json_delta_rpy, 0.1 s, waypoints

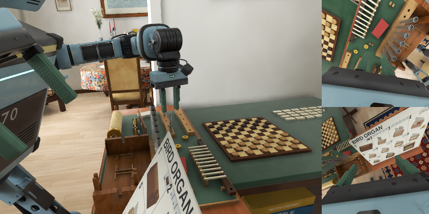R 402 -294 365, 49 11 -86, 3 -99 -11, 110. L 534 124 211, 1 0 -100, -89 -46 0, 34. Base. Camera 561 -511 453, -8 93 -36, 100 7 -5

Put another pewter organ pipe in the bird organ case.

{"right": {"position": {"x": -0.3, "y": 0.1, "z": 0.4}, "rotation": {"roll": -0.1, "pitch": 0.0, "yaw": 0.0}}, "left": {"position": {"x": -3.7, "y": 53.8, "z": -8.2}, "rotation": {"roll": 0.3, "pitch": 0.0, "yaw": 5.4}}, "base": {"forward": -0.4, "left": -0.1, "turn_left": 0.0}}
